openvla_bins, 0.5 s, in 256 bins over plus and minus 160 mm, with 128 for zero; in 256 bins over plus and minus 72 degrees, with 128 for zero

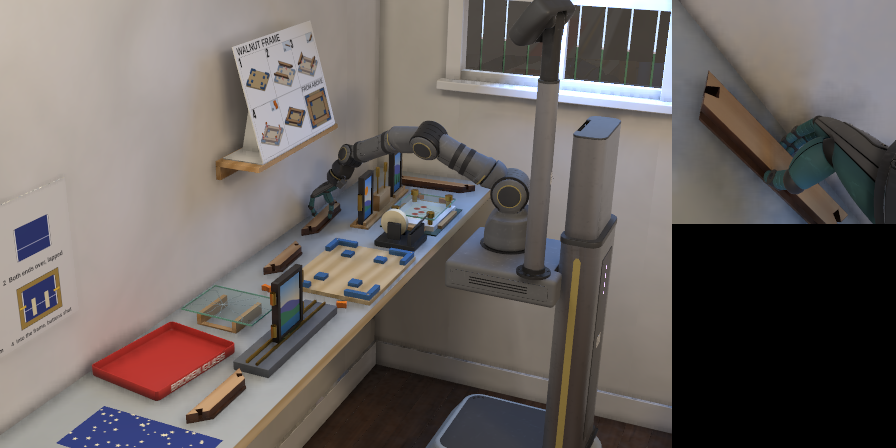R -40 -27 3024, 9 94 33, -93 -3 36, 29, tips 13 19 104, 18 60 105, 3 60 105. Base. Camera 1102, 0 -93 -37

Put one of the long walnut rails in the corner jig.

140 97 80 128 106 119 48 128 121 130 128 133 129 128 130 129 128 128 128
